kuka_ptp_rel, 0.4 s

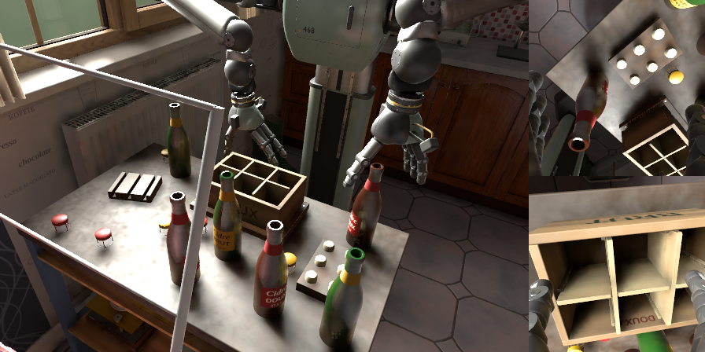R joints 100 29 -111 118 -64 0 87, 433 -74 144, 0 13 -99, -1 99 13, 126, tips 0 -71 146, 23 98 133, 0 72 147, -23 94 136. L joints 126 44 -127 101 -74 22 -83, 541 300 276, 1 0 -100, 72 -70 1, 126, tips 0 76 145, 23 -74 147, 0 -74 147, -23 -74 147. Torso joints 732. Base. Camera 1217 378 702, -73 -37 -57, -48 87 5

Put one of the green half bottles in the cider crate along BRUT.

R: PTP_REL {A1 0.51, A2 -0.10, A3 0.42, A4 -0.51, A5 -0.38, A6 0.89, A7 -0.22}
R: GRIP(123.6)
R: SET_thumb({thumb_x 0.0, thumb_y 5.7, thumb_z 0.1})
R: SET_index({index_x 0.0, index_y 2.2, index_z -2.0})
R: SET_middle({middle_x 0.0, middle_y -5.5, middle_z 0.2})
R: SET_ring({ring_x 0.0, ring_y 4.6, ring_z -3.7})
